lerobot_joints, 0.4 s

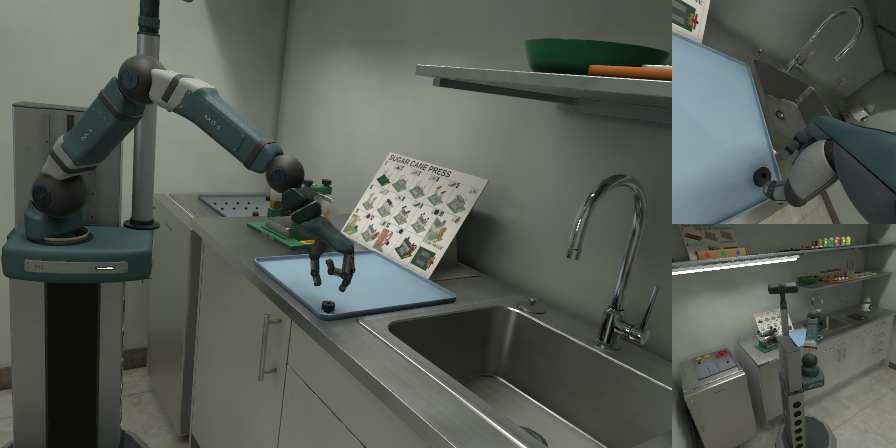R joints -57 31 88 23 0, 405 550 977, 0 1 -100, 55 83 1, 22, tips 15 21 124, 15 72 126, 6 43 74. Torso joints 571. Base. Camera 1406 212 1371, -92 31 -25, 28 95 12
{"j1.pos": -56.5, "j2.pos": 31.0, "j3.pos": 88.4, "j4.pos": 23.2, "j5.pos": 0.1, "grip.pos": 23, "thumb_x.pos": 14.9, "thumb_y.pos": 20.6, "thumb_z.pos": 124.3, "index_x.pos": 15.1, "index_y.pos": 72.5, "index_z.pos": 125.8, "middle_x.pos": 6.2, "middle_y.pos": 43.2, "middle_z.pos": 74.1, "t1.pos": 571.1, "forward.pos": 0.0, "left.pos": 0.0, "turn_left.pos": 0.0}

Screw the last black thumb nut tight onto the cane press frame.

{"j1.pos": -56.5, "j2.pos": 32.5, "j3.pos": 89.0, "j4.pos": 21.1, "j5.pos": 0.1, "grip.pos": 21, "thumb_x.pos": 14.9, "thumb_y.pos": 22.4, "thumb_z.pos": 124.3, "index_x.pos": 15.1, "index_y.pos": 71.5, "index_z.pos": 124.8, "middle_x.pos": 6.2, "middle_y.pos": 43.1, "middle_z.pos": 74.1, "t1.pos": 571.1, "forward.pos": -0.1, "left.pos": 0.0, "turn_left.pos": 0.0}
